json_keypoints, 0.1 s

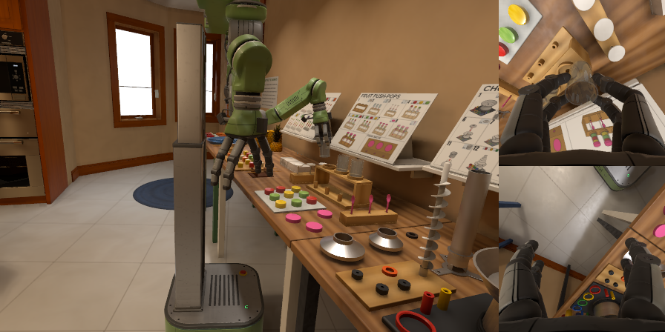R 67 -603 237, 0 0 -100, 71 70 0, 126, tips 18 -74 147, 18 74 147, -18 74 147, -18 -74 147. L 490 52 219, 24 -8 -97, 47 88 4, 30, tips 19 22 146, 18 -24 146, -18 -24 146, -18 22 146. Base. Camera 18 -1222 415, 9 97 -24, 100 -8 5
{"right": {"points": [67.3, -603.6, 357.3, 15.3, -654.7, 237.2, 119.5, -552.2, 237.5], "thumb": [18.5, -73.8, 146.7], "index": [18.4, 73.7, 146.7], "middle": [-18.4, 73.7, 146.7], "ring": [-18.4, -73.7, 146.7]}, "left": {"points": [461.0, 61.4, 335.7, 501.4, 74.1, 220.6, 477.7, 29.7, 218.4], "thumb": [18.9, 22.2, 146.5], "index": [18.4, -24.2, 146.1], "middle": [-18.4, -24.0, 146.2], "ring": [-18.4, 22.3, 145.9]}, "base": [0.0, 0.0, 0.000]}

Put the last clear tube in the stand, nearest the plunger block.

{"right": {"points": [66.9, -603.3, 357.5, 15.0, -654.4, 237.3, 119.2, -551.9, 237.6], "index": [18.4, 73.6, 146.7], "middle": [-18.4, 73.6, 146.7]}, "left": {"points": [461.6, 32.3, 325.6, 506.7, 34.1, 213.0, 489.0, 3.2, 211.1], "thumb": [18.2, 11.0, 143.0], "index": [18.4, -8.8, 141.2], "middle": [-18.4, -7.6, 141.2], "ring": [-18.4, 8.2, 141.1]}, "base": [-0.1, -0.1, 0.000]}
